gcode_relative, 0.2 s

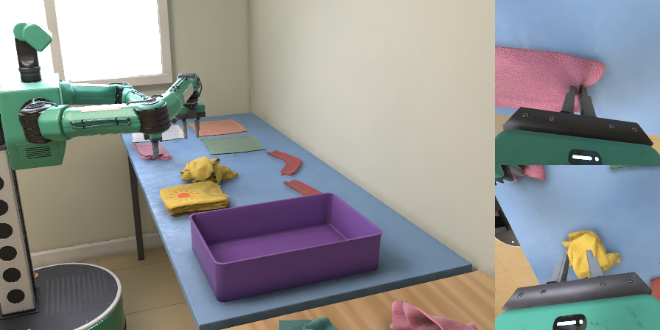R 614 -125 154, 0 0 -100, 100 -1 0, 35. L 500 84 19, 0 1 -100, 0 -100 -1, 11. Base. Camera 187 -2062 740, 30 89 -34, 94 -33 -2

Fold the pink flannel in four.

T2 G91 G1 X-0.6 Y2.7 Z0.2 A0.0 B-0.2 C-0.1 S7.2
